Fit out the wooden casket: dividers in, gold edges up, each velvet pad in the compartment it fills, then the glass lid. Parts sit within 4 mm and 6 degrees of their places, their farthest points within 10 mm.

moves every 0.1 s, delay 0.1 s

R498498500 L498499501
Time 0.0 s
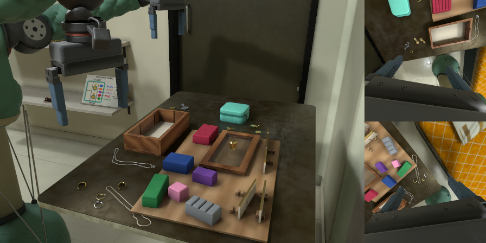C523 R458556389500600500428500430110e337515354 L487539526500600500428500430110e451506646

hold
L499499501
R499499500 L501499501
L503500502499500500500
L505501503498501501500
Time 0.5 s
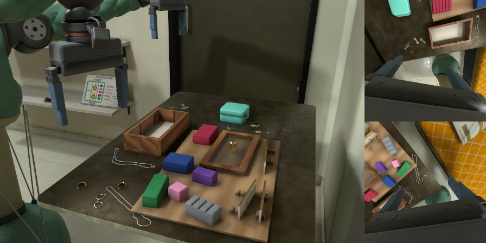C523 R458555389500600500428500430110e337515354 L487540526500600500428500430110e451506646

L507503503498501501500e503507500
L509504504498501501500e503506499
L509504504498501501500e503508500
L510506504497501501500
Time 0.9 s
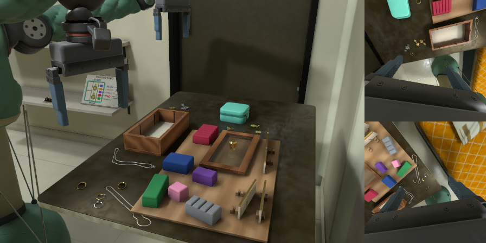C523 R459556389500600500428500430110e338515354 L491541527498600497427497431110e451510646

L513507504497502502500
L514509504497502502500
L515511503497502502500e509522496
L516511502496502501500e511527494
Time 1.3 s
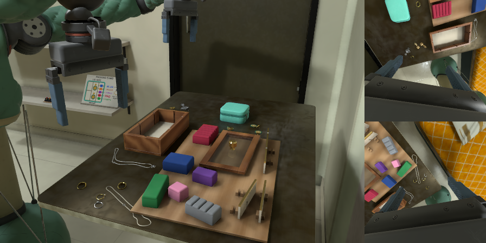C523 R459556389500600500428500430110e338515354 L498546529495600492426491434110e452516647

L517513501496503502500e512531494
L518515500496504502500e514533491
L518517498496504502500e515536490
L519518497496504501500e516538488
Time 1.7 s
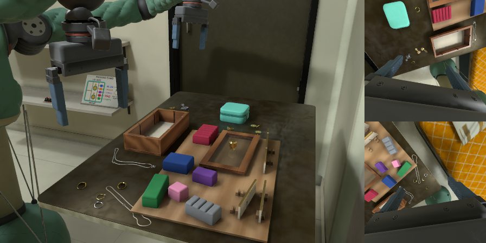C523 R458556389500600500428500430110e337515354 L506552528491599487423484438110e455524646

L519518495496505501500
L519519492496505502500
L520521490496506502500e518537482
Re505501503 L519522488496506501500e518533480
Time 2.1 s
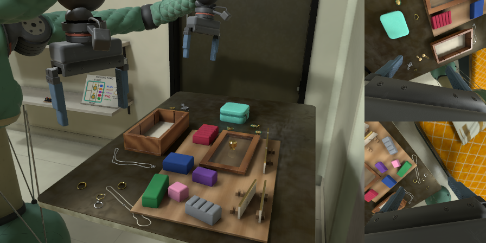C523 R458556389500600500428500430110e337515354 L514560526487598482420479444110e459533643

L518522485497507500500e518531479
L519521482497508500500e520532474
L520522477497508501500e521529471
L518522477497508500500e520524470
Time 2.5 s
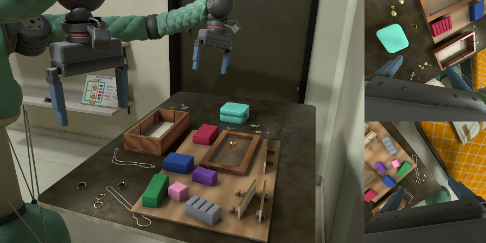C523 R458555389500600500428500430110e337515354 L522569520483596479415475453110e465543636

L517520476497509499500e518522471
L515519474498509499500e519519468
L515517472498509499500e520516465
L515516470499509498500e520514463
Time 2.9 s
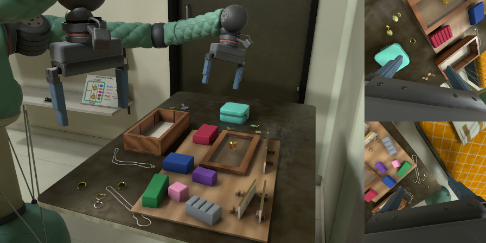C523 R459556389500600500428500430110e337515354 L530579509480595478410473466110e471550625

L514514470499509498500e519510463
L512512469500510498500e518506463
L512510470500510497500e517505463
L511507469500510496500e517504461
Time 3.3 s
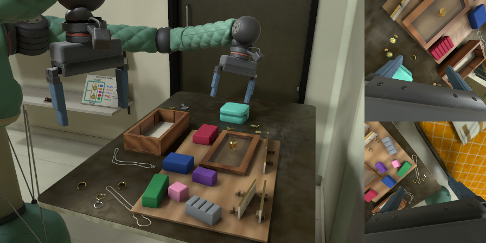C523 R459556389500600500428500430110e337515354 L537586496478595480406474479110e478553612

L511505470500509496500e515499464
L511503471501509496500e515496462
L511501472502509496500e514494462
L510499472502509496500e513492462
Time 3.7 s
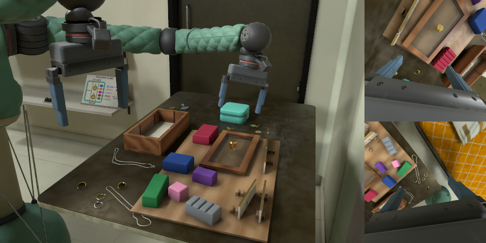C523 R459556389500600500428500430110e337515354 L542590483480597483402479493110e484552598

L510497474502509495500e511493464
L509495476502509495500e510491465
L509494477502508495500e509489466
L509492480502507495500e508488468
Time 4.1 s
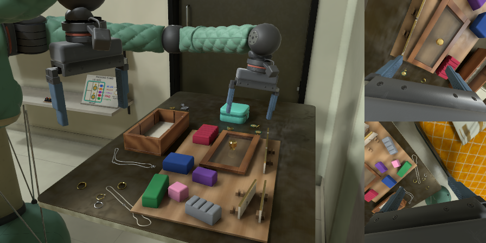C523 R459555389500600500428500430110e337514354 L547590472484598489401485506110e488547586

L509491482502507495500e507490469
L508490482502507495500e506490470
L508490485503506495500e505488472
L507489486503506495500e505489471
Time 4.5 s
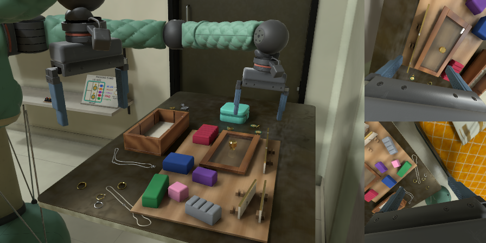C523 R459556389500600500428500430110e337515354 L551587463491599494402492517110e491540574

L507488488502505496500e504491475
L506489489502504496500e502492477
L506490492502504497500e502492478
L504491493502503497500e502493479
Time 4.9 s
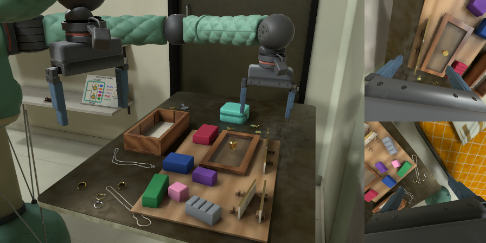C523 R458556389500600500428500430110e337514354 L555583458496600498403497524110e492535568

L503491494501502497500e502496482
L502492495501502498500e501498484
L502493497501502499500e501496484
L501496498501501499500
